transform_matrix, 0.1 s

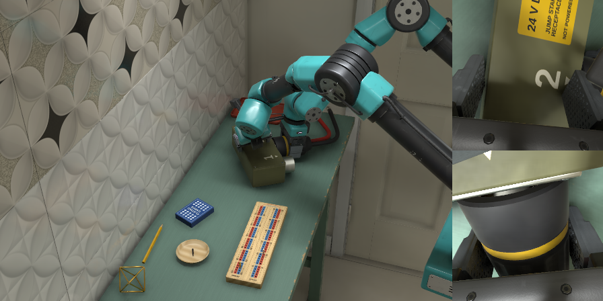R 661 -55 33, 9 4 -100, 71 -70 4, 70. L 743 42 87, 30 -52 -80, -68 -70 20, 80. Camera 2 1368 1106, 44 -70 -57, -85 -52 -2
right matrix: 0.696 0.713 0.090 0.661 0.713 -0.700 0.039 -0.055 0.091 0.037 -0.995 0.033; gripper: 0.070
left matrix: 0.664 -0.683 0.304 0.743 -0.483 -0.703 -0.522 0.042 0.570 0.200 -0.797 0.087; gripper: 0.080

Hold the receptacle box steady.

right matrix: 0.710 0.704 -0.007 0.669 0.696 -0.700 0.162 -0.047 0.109 -0.120 -0.987 0.035; gripper: 0.060
left matrix: 0.661 -0.690 0.297 0.738 -0.496 -0.698 -0.516 0.035 0.563 0.194 -0.803 0.074; gripper: 0.079
